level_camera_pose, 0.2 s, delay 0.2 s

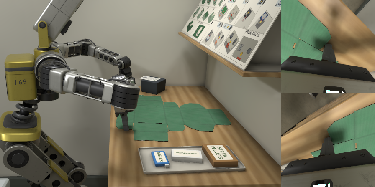R -44 562 1220, 17 98 -4, 15 1 99, 0. L -44 562 1616, 16 98 8, -42 0 91, 0. Base. Camera 1356, 1 31 95, 100 -3 0
R489641555517598496515501599000 L489641654516598508458500591000 B500500500

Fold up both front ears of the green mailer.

R490641556517599499505500600000 L480641652516599507458500591000
